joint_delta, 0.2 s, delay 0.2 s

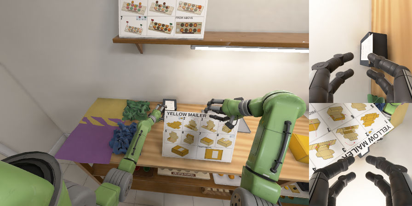R joints 11 -13 96 51 84 -129 -25, 575 -141 338, 48 52 -71, 2 80 60, 20, tips 19 -18 147, 18 18 146, -18 18 147, -18 -18 147. L joints 0 -2 38 56 57 -27 -38, 744 120 120, 93 -30 -22, -24 -5 -97, 25, tips 18 21 146, 18 -21 146, -18 -21 146, -18 21 146. Torso joints 714. Base. Camera 115 21 748, 72 19 -66, 26 -97 0

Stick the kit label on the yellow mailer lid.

R500500500500500500500501t500500500i500500500m500500500r500500500 L494506487496502515489501i500500500m500499500r500500500 B500500500
